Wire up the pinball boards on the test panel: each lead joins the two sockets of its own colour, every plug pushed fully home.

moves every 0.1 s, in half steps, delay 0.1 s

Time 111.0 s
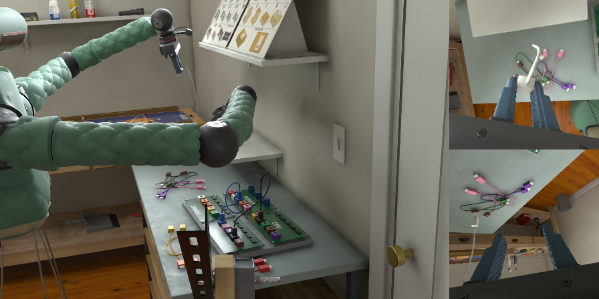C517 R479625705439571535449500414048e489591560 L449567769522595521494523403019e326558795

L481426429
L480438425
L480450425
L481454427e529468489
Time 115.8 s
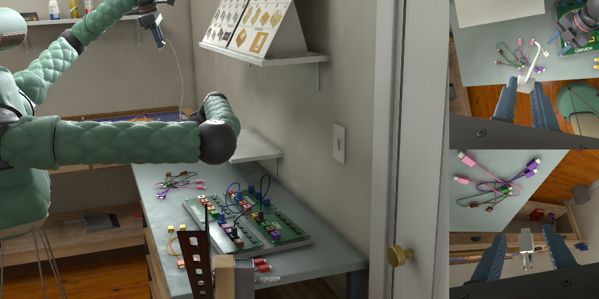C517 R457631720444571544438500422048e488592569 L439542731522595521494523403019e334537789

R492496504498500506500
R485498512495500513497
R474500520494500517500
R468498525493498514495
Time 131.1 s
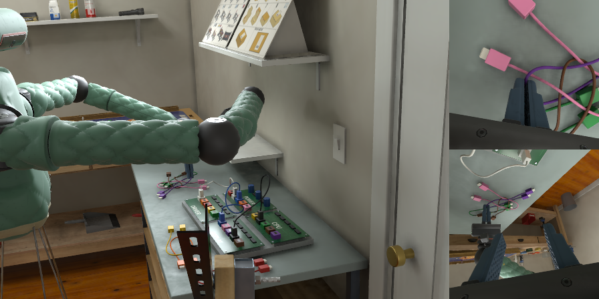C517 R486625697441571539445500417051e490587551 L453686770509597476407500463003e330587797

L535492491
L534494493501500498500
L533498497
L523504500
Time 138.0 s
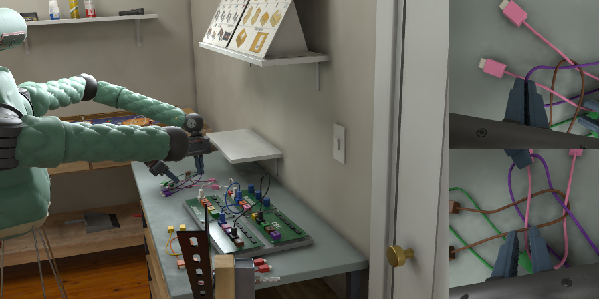C517 R439687764563575523534500406016e451611638 L464682768510597476407500463003e340585795

hold
R499496497500500500484
hold
hold
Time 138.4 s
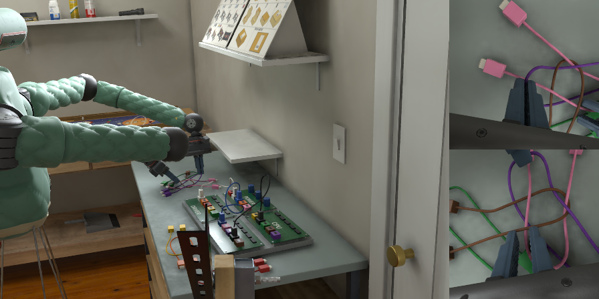C517 R439687764563575523534500406016e450611638 L464682768510597476407500463003e340585795

hold
hold
R497494497
R493490495
R484484492
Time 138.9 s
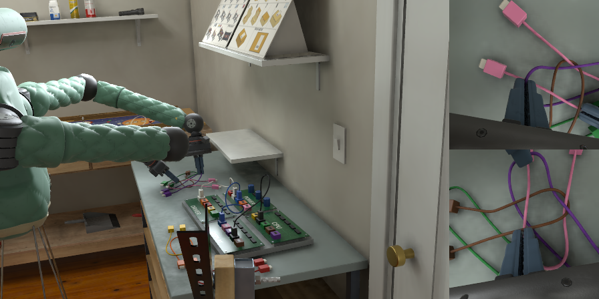C517 R439687764563575523534500406003e450611638 L464682768510597476407500463003e340585795

R476482491
R467486490
R461492490
R459496490
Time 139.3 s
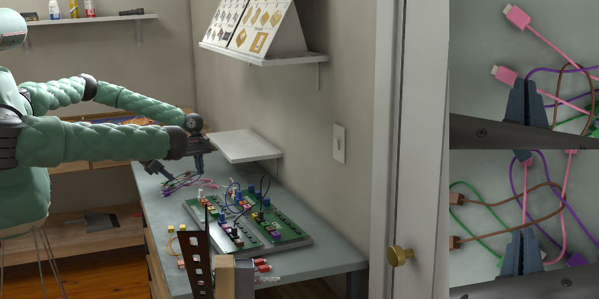C517 R432684763563574523534500406003e450610639 L464682768510597476407500463003e340585795

R459496490
R460496488
R462496488
R473496492
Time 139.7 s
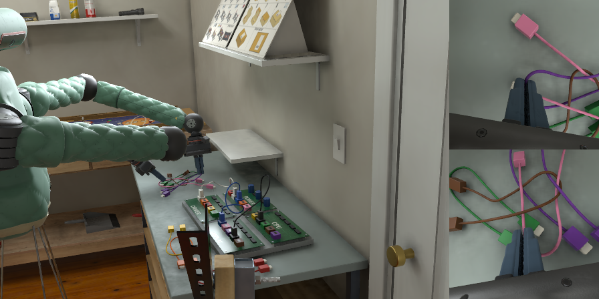C517 R424684761563574523534500406003e449611640 L464682768510597476407500463003e340585795

R481496493
hold
R495496496
hold
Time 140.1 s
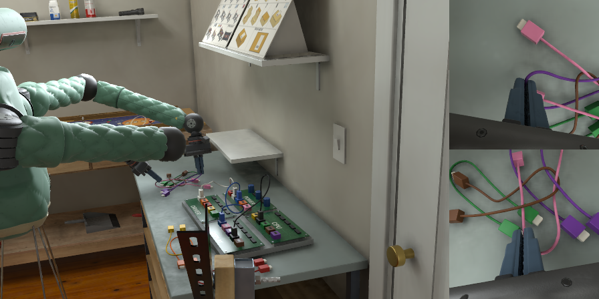C517 R421684760563574523534500406003e448611641 L464682768510597476407500463003e340585795

hold
hold
L497496501
L499498508
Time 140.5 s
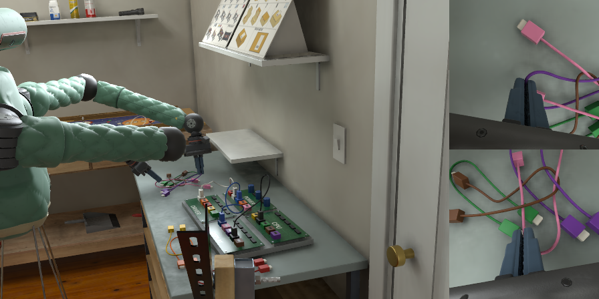C517 R421684760563575523534500406003e448611641 L464682768510597476407500463003e340585795

L500500517
L500502523
L498506523
L500510517
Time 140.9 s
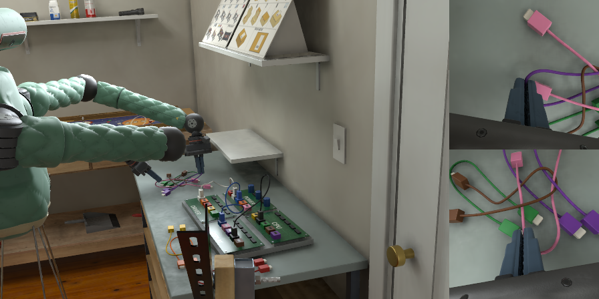C517 R421684760563575523534500406003e448611641 L464683772510597476407500463003e340586795

L501514509
R499498497500500500514 L502518501
L501514496
L501508496500500500511
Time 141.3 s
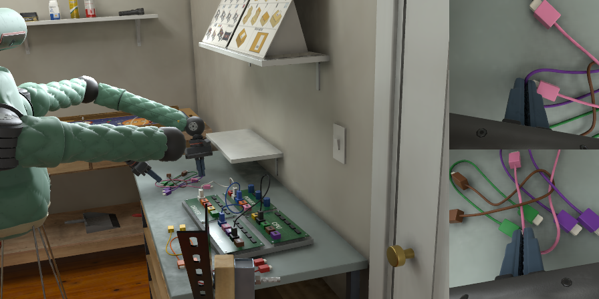C517 R421684760563575523534500406003e448611641 L465687774510597476407500463003e341587795

hold
L499498497
R499496497
R499494497
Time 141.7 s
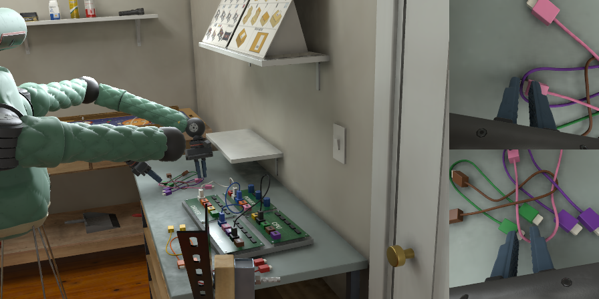C517 R421684760563575523534500406017e448612641 L465688774510597476407500463014e341588795

R495484496
R490472492 L499496497
R486456484497498501500 L497488497
R487450476494494504500 L493478495
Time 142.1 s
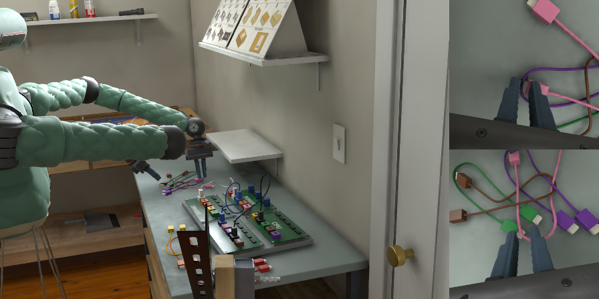C517 R420681759562575523534500406017e448610641 L465688774509597476407500463014e341588795

R495462462486488510500 L489464494503496499500
R505478451480484514504e532484471 L488456493503492499503
R514488443479480518500 L488464491501484496500e489492502
R515494440479478518506 L488478491502476494500e484492503
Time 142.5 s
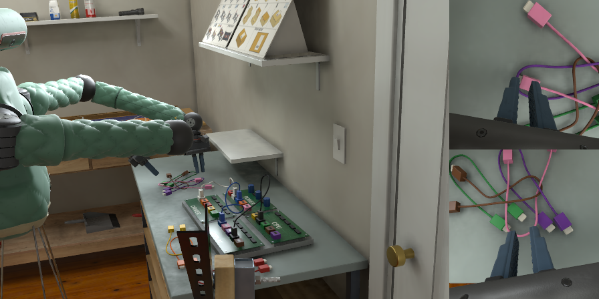C517 R420674749552583519546492412020e457604633 L463680773513597478410502457017e336585796

R515494442479478518500 L486490493505470493500
R514494443478476520500 L486496493505468491500
R515494442480476520500 L486496493503468491500
R515494440482474521503 L486496493502466490504
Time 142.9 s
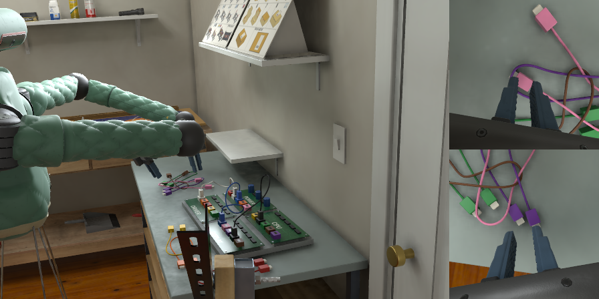C517 R424673737536592514563487423023e466603621 L460680772523596485423509437017e328584797

R513492441482474521500 L488494491500466489500
R513492441482474521500 L488494491500466487500
R515494442484474522500 L486496493500466487500
R513494441487474523504 L486496493498468487503
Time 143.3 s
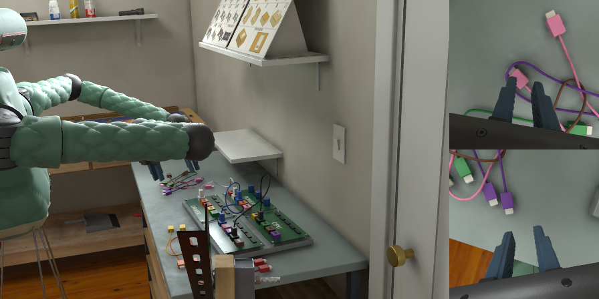C517 R426672726521598508577489437026e472603612 L458679771533594492440514421021e323584797

R513492441487474523500 L486496493497466486500
R513492445488476521500 L486496493497466486500e483504500
R508492460492482516500 L488496491495468485500e487504500
R505494474496488511500 L488494493495470485503e487504500
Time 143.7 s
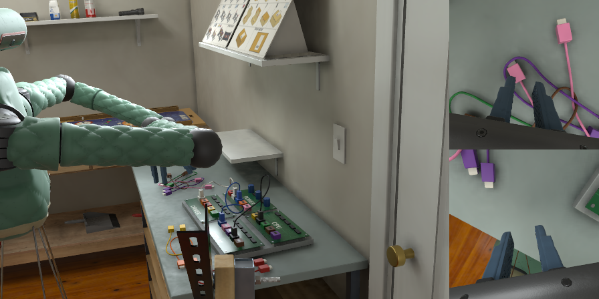C517 R429671714503600501589498454030e478604599 L455679770544590499464517408024e315585797

R503496486 L486496493493470483500
L486496491493470483500
L488498493492470482500
L491500495492470482500
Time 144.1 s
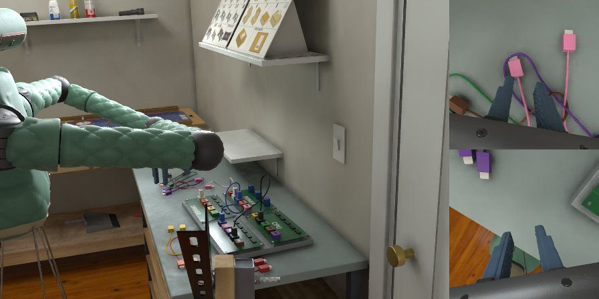C517 R430671712500600500590500457030e479605596 L452679769556583507491514401027e308587797

L491504495490470481500
L493504495490472481500
L491506495490474481500
L493506495490476481500
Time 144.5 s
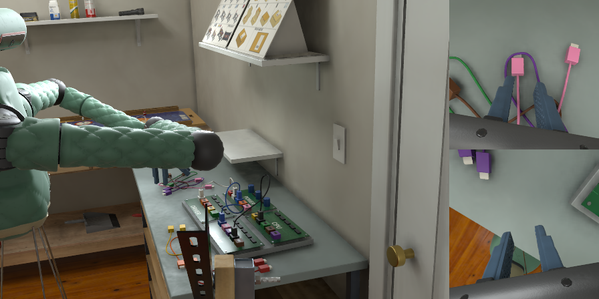C517 R430671712500600500590500457030e479605596 L451680769564576513511507401027e305589797

L494502498492482487500
L495500496495488492500
hold
hold
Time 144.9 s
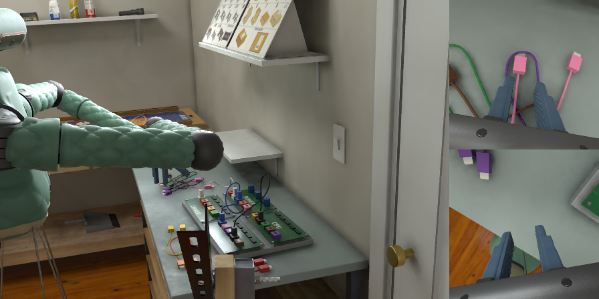C517 R430671712500600500590500457030e479605596 L450681769568571517524500403027e303591797

hold
L508506501500498500500
L518516502500494500500
L523526502500492500500
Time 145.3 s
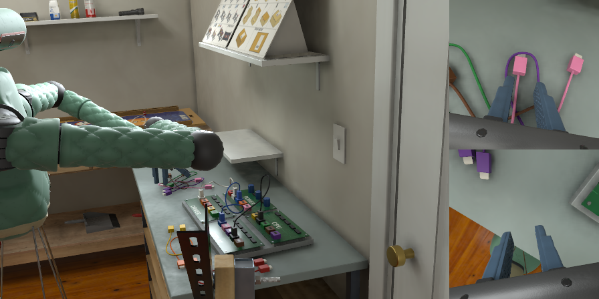C517 R430671712500600500590500457030e479605596 L451683769568571517525500403027e304591797

L521530506499492502500e551514501
L513524505
L508514507
L504506508
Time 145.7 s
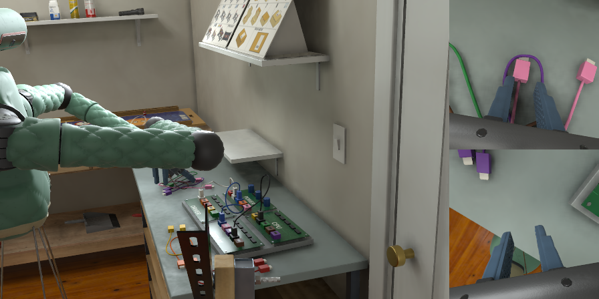C517 R430671712500600500590500457030e479605596 L456689771567572520529500404027e311594797

L507500509
L516500510
R499498497 L521500507
L520500503
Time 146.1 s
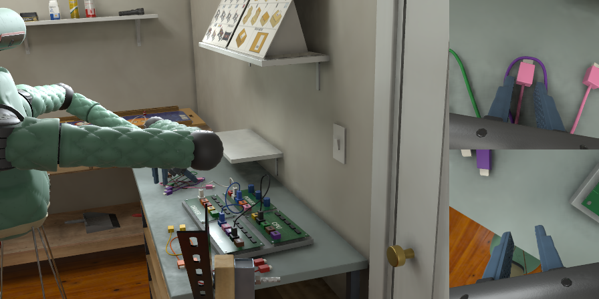C517 R430671712500600500590500457030e479605596 L458690773567572520529500404027e313594797

L515500501
L508500501
L503502499
hold
